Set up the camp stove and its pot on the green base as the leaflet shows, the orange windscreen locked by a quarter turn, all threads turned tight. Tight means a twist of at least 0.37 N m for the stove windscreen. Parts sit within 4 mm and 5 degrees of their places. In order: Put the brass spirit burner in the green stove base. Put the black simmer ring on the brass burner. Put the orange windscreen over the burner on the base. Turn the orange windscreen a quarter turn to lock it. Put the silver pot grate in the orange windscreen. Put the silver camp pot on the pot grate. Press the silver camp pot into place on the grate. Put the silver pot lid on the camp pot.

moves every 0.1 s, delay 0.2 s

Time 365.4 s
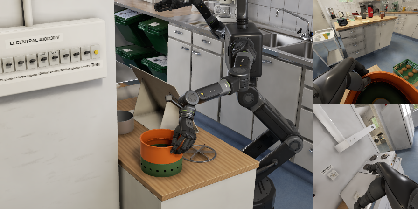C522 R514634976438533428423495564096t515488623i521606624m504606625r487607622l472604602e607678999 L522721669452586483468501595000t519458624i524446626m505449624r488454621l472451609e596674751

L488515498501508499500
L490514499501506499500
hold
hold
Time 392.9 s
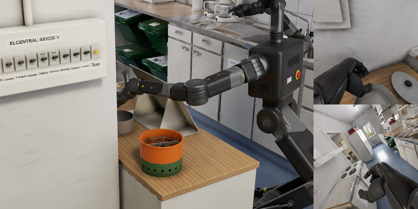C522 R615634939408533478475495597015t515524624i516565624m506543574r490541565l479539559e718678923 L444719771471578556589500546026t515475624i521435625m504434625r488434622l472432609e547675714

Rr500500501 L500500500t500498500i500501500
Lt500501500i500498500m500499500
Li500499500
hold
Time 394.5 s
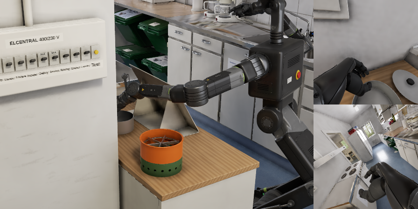C522 R615634939408533478475495597022t515521624i515572625m506543574r490540566l479539559e718678923 L444727772471578556589500546023t515472624i521435625m504434625r488434622l472432609e546677715

L501517500t500499500i500502500m500502500r500503500l501503500
L500509500t500497500i500504500m500505500r500505500l501506500
L500505500r500505500
Lt500497500i500504500m500505500r500505500l500505500
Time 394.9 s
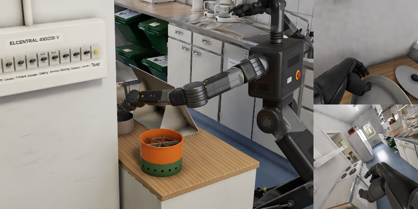C522 R615634939408533478475495597022t515521624i515572625m506543574r490540566l479539559e718678923 L444735772471578556589500546018t515470624i521437625m504437625r488438622l473436609e546679717

Lt500497500i500504500m500505500r500505500l500505500
Li500504500m500505500r500505500l500505500
Lt499497501i500504500m500505500r500505500l500506500
Lt499497500i500504500m500505500r500505500l500505500
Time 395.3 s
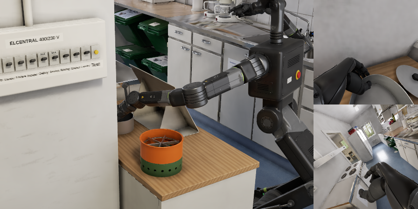C522 R615634939408533478475495597022t515521624i515572625m506543574r490540566l479539559e718678923 L444735772471578556589500546010t516467624i521442625m504443625r488443622l473442609e546679717

Lt500496500i500505500m500505500r500505500
Lt500495500i500505500m500504500r500503500
Li500500499
Lt500496499i500503499m500501499r500502500l500503500
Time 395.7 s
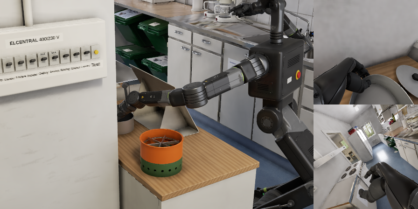C522 R615634939408533478475495597022t515521624i515572625m506543574r490540566l479539559e718678923 L444735772471578556589500546002t515464624i521446626m504448626r488449622l473447609e546679717

Lt502484494i499510497m500504498r500504500l500504500
Lt503474488i499516494m501507496
Lt504472486i498517492m501508496
Lt503472486i497519491m501509495
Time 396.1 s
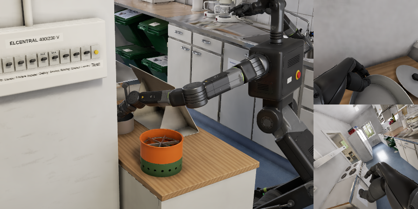C522 R615634940408533478475495597022t515521624i515572625m506543574r490540566l479539559e718678923 L444735772471578556589500546000t515461624i522447626m504449625r488452622l472450610e546679717

L501493500i499518492r501505497
L502482501
L504466501
L507453502500499500500
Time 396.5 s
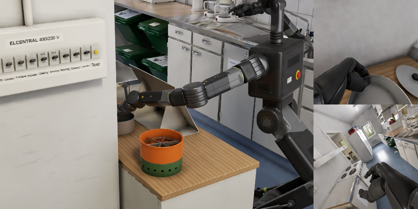C522 R615634939408533478475495597022t515521624i515572625m506543574r490540566l479539559e718678923 L444733772471578556589500546000t516461624i520448625m505450625r487453622l472451609e546678716

L511444503500498500500
L513442504500498500500
L513441504500498499500
L513442505501498499500
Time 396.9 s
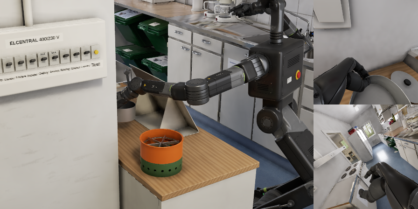C522 R615634939408533478475495597022t515521624i515572625m506543574r490540566l479539559e718678923 L449710773469578554587501549000t516461624i519448625m505450625r487453621l472451609e548672712

L512442505501498500500
L513442505500498500500
L513441504500498500500
L513442504500498499500e494491507
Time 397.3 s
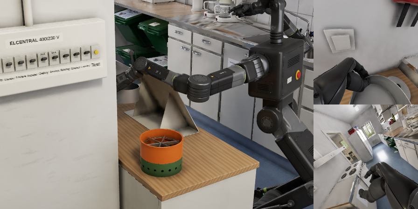C522 R615634939408533478475495597022t515521624i515572625m506543574r490540566l479539559e718678923 L453690774467578554586501551000t516461624i519448625m505450625r487453621l472451609e549668711

L512443505500498499500t501471486m499509496r501503499e492490510
L511447505500498499500e491490512
L509457503500498500500
L507467502m502507496r501504498
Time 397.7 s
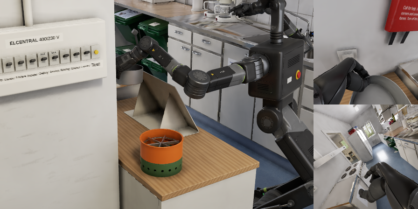C522 R615634939408533478475495597022t515521624i515572625m506543574r490540566l479539559e718678923 L458668776466578553584500554000t515461624i519448625m503450625r488453622l472451609e546665714

L504481501
L502491501
hold
hold
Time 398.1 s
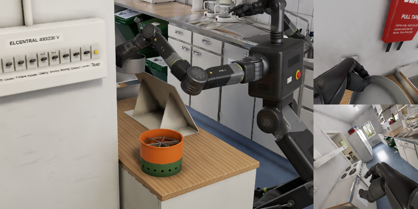C522 R615634940408533478475495597022t515521624i515572625m506543574r490540566l479539559e718678923 L459659777466578552584500555000t515461624i519448625m505450625r488453622l472451609e544663717

hold
B502498505
L500499500501500499500 B504495513
L500499501 B507491522
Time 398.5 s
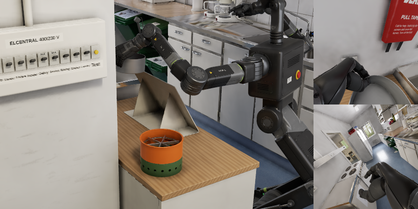C522 R614633939408533478475495597022t515521624i515572625m506543574r490540566l479539559e717678923 L459659776465578552584500555000t515461624i519448625m505450625r488453622l472451609e545663717

B510488531
B514484540
B517481548
B519478555
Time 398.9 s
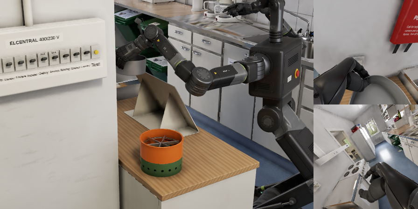C522 R602633942410533470467495594022t515521624i515572625m506543574r490540566l479539559e706678935 L462659766461578550579499562000t515461624i519448625m505450625r488453622l472451609e552663714

B521476562
B524474570
B526473574
B527471577
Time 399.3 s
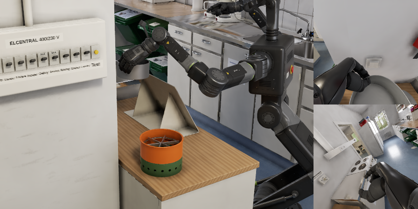C522 R577633944417533455450495587022t515521624i515572625m506543574r490540566l479539559e680678956 L470659746453578542566500575000t515461624i519448625m505450625r488453622l472451609e568663711

B529469582
B529469583
B530468584
B529468584
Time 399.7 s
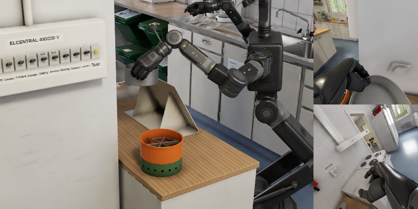C522 R539634939432533434429495571022t515521624i515572625m506543574r490540566l479539559e641678975 L489659719444578528544500590000t515461624i519448625m505450625r488453622l472451609e589663711

B529469583
B528470581
B528471578
B526472574
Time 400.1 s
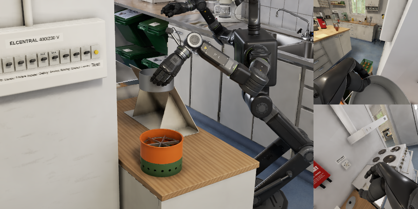C522 R507634926450533420414495552022t515521624i515572625m506543574r490540566l479539559e598678985 L510659701439578514521500598000t515461624i519448625m505450625r488453622l472451609e611663716

B524474569
B521476562
B519478557
B516481548
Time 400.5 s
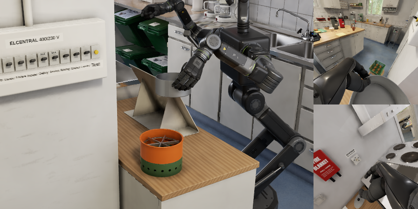C522 R486634911465533413407495536022t515521624i515572625m506543574r490540566l479539559e559678985 L529659690437578503504500600000t515461624i519448625m505450625r488453622l472451609e627663725

B514485540
B511488531
B507491522
B504495513
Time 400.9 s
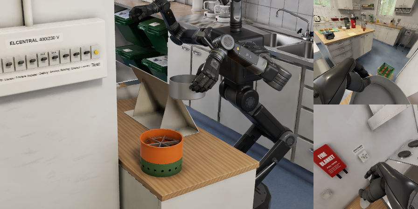C522 R473634899476533409403495524022t515521624i515572625m506543574r490540566l479539559e537678982 L543659685438578495492500600000t515461624i519448625m505450625r488453622l472451609e636663731

hold
Lt500471486i500516493m500508496
hold
Li499515493
